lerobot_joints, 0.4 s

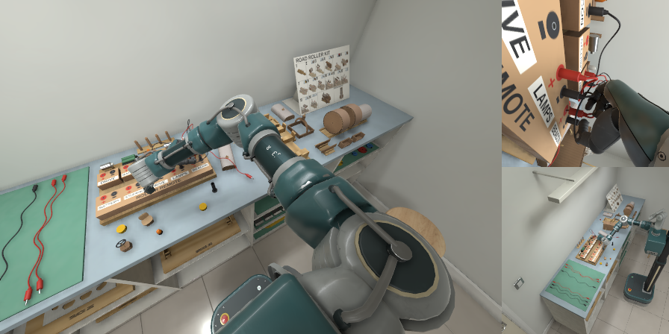R joints 86 13 -115 79 36 -100 58, 628 -127 886, -3 -83 -55, 100 -4 0, 8, tips 17 30 106, 18 64 108, 6 43 75, -10 40 65, -21 39 59. Torso joints 682. Base. Head -36 52. Camera 116 -46 1397, 50 -36 -79, -58 -81 0
{"j1.pos": 85.7, "j2.pos": 12.7, "j3.pos": -115.2, "j4.pos": 78.6, "j5.pos": 36.3, "j6.pos": -99.8, "j7.pos": 57.6, "grip.pos": 9, "thumb_x.pos": 17.3, "thumb_y.pos": 30.0, "thumb_z.pos": 106.1, "index_x.pos": 17.8, "index_y.pos": 63.7, "index_z.pos": 107.6, "middle_x.pos": 6.1, "middle_y.pos": 43.4, "middle_z.pos": 75.0, "ring_x.pos": -9.8, "ring_y.pos": 40.3, "ring_z.pos": 64.9, "little_x.pos": -21.0, "little_y.pos": 39.1, "little_z.pos": 59.5, "t1.pos": 682.3, "forward.pos": 0.0, "left.pos": 0.0, "turn_left.pos": 0.0, "pan.pos": -35.6, "tilt.pos": 51.6}

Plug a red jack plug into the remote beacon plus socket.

{"j1.pos": 85.1, "j2.pos": 11.4, "j3.pos": -114.8, "j4.pos": 77.6, "j5.pos": 36.8, "j6.pos": -100.9, "j7.pos": 57.7, "grip.pos": 9, "thumb_x.pos": 17.3, "thumb_y.pos": 29.6, "thumb_z.pos": 106.4, "index_x.pos": 17.7, "index_y.pos": 63.7, "index_z.pos": 107.5, "middle_x.pos": 6.1, "middle_y.pos": 43.4, "middle_z.pos": 74.1, "ring_x.pos": -9.8, "ring_y.pos": 40.3, "ring_z.pos": 66.1, "little_x.pos": -21.6, "little_y.pos": 39.5, "little_z.pos": 58.9, "t1.pos": 682.3, "forward.pos": 0.0, "left.pos": 0.1, "turn_left.pos": 0.0, "pan.pos": -35.6, "tilt.pos": 51.7}
